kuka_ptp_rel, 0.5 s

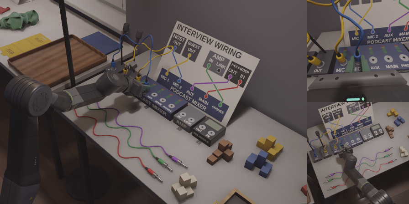R joints -14 30 84 -54 15 60, 744 84 67, 85 0 -53, 0 -100 -1, 18. Torso joints 129. Base. Camera -89 -744 974, 56 52 -65, 70 -71 4

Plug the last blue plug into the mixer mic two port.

PTP_REL {A1 -0.06, A2 0.06, A3 -0.21, A4 0.70, A5 0.19, A6 -0.64}
GRIP(32.8)
